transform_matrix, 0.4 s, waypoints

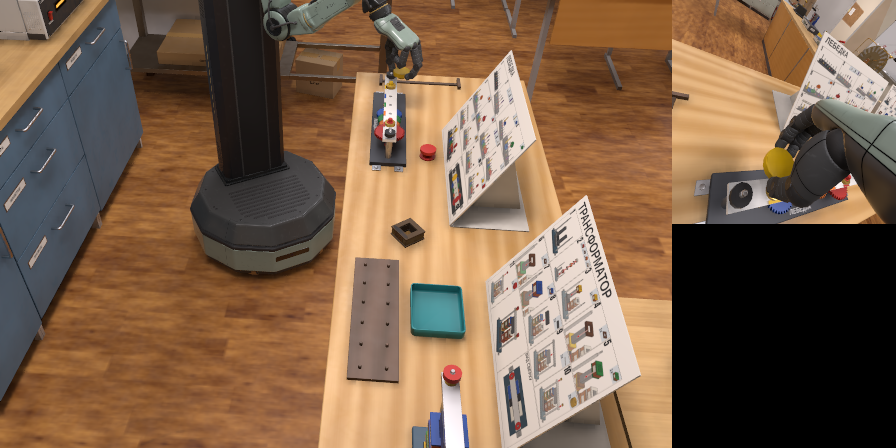R 512 272 135, 0 1 -100, 90 44 1, 40, tips 19 26 149, 31 85 150, 9 85 150, -13 52 68. Base. Camera 1962 -674 1053, -67 34 -66, 44 90 2
matrix: -0.443 0.897 0.005 0.512 0.897 0.443 0.011 0.272 0.007 0.009 -1.000 0.135; gripper: 0.040; thumb: 0.019 0.026 0.149; index: 0.031 0.085 0.150; middle: 0.009 0.085 0.150; ring: -0.013 0.052 0.068
base: 0.000 0.000 0.000

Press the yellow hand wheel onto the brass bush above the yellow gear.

matrix: -0.425 0.905 -0.002 0.506 0.905 0.425 -0.003 0.244 -0.002 -0.003 -1.000 0.131; gripper: 0.025; thumb: 0.022 0.054 0.142; index: 0.030 0.072 0.147; middle: 0.008 0.072 0.146
base: 0.000 0.000 -0.001
